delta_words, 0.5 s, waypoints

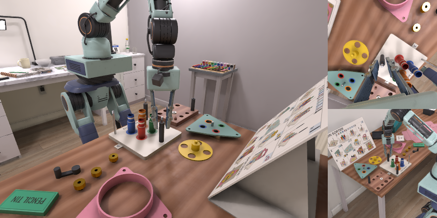R -1 284 533, 0 100 1, -99 0 -11, 27. Base. Camera 1153, 1 40 91, 100 -2 0

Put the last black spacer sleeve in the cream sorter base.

R up 23 tipnear 1 open 7 B500500500
